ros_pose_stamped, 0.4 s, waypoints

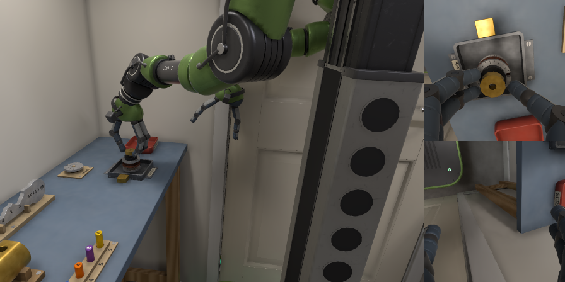R 201 -222 112, 35 0 -94, 94 0 35, 126, tips 0 -75 146, 12 74 147, -12 74 147. L 435 -78 71, 0 0 -100, 96 -27 0, 33, tips 0 26 145, 12 -25 147, -12 -24 147. Base. Camera 139 626 385, 8 -93 -36, -99 -10 4
right_pose: {position: {x: 0.2013, y: -0.2221, z: 0.1117}, orientation: {x: 0.695, y: 0.698, z: 0.124, w: 0.124}}
right_gripper: {position: 0.1261}
right_thumb: {thumb_x: 0.0000, thumb_y: -0.0749, thumb_z: 0.1456}
right_index: {index_x: 0.0115, index_y: 0.0737, index_z: 0.1467}
right_middle: {middle_x: -0.0115, middle_y: 0.0737, middle_z: 0.1467}
left_pose: {position: {x: 0.4346, y: -0.0778, z: 0.0711}, orientation: {x: -0.796, y: -0.605, z: 0.000, w: 0.002}}
left_gripper: {position: 0.0329}
left_thumb: {thumb_x: 0.0000, thumb_y: 0.0255, thumb_z: 0.1450}
left_index: {index_x: 0.0115, index_y: -0.0245, index_z: 0.1467}
left_middle: {middle_x: -0.0115, middle_y: -0.0245, middle_z: 0.1466}
base: {forward: 0.0000, left: 0.0000, turn_left: 0.000}

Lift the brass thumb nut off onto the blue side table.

right_pose: {position: {x: 0.2013, y: -0.2220, z: 0.1118}, orientation: {x: 0.695, y: 0.698, z: 0.124, w: 0.124}}
right_index: {index_x: 0.0115, index_y: 0.0736, index_z: 0.1467}
right_middle: {middle_x: -0.0115, middle_y: 0.0736, middle_z: 0.1467}
left_pose: {position: {x: 0.4340, y: -0.0775, z: 0.0707}, orientation: {x: -0.785, y: -0.619, z: 0.000, w: 0.003}}
left_gripper: {position: 0.0215}
left_thumb: {thumb_x: 0.0000, thumb_y: 0.0205, thumb_z: 0.1452}
left_index: {index_x: 0.0115, index_y: -0.0177, index_z: 0.1467}
left_middle: {middle_x: -0.0115, middle_y: -0.0177, middle_z: 0.1466}
